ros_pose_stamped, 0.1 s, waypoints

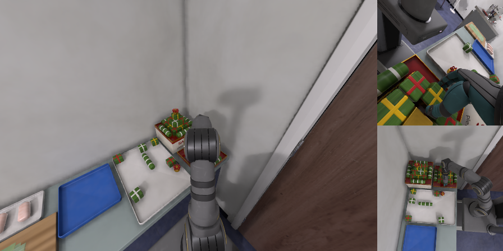R 352 -229 50, 0 -26 -96, -1 96 -26, 48, tips 13 9 105, 17 69 105, 3 70 105. Base. Camera 7 103 620, 62 -51 -59, -64 -77 0
pose: {position: {x: 0.3525, y: -0.2292, z: 0.0500}, orientation: {x: -0.003, y: 0.991, z: -0.133, w: 0.000}}
gripper: {position: 0.0479}
thumb: {thumb_x: 0.0126, thumb_y: 0.0094, thumb_z: 0.1046}
index: {index_x: 0.0175, index_y: 0.0695, index_z: 0.1054}
middle: {middle_x: 0.0032, middle_y: 0.0702, middle_z: 0.1054}
base: {forward: 0.0000, left: 0.0000, turn_left: 0.000}

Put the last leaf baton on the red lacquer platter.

pose: {position: {x: 0.3523, y: -0.2381, z: 0.0515}, orientation: {x: -0.002, y: 0.987, z: -0.163, w: -0.001}}
gripper: {position: 0.0487}
thumb: {thumb_x: 0.0127, thumb_y: 0.0100, thumb_z: 0.1046}
index: {index_x: 0.0174, index_y: 0.0702, index_z: 0.1054}
middle: {middle_x: 0.0032, middle_y: 0.0703, middle_z: 0.1054}
base: {forward: 0.0008, left: -0.0002, turn_left: 0.000}
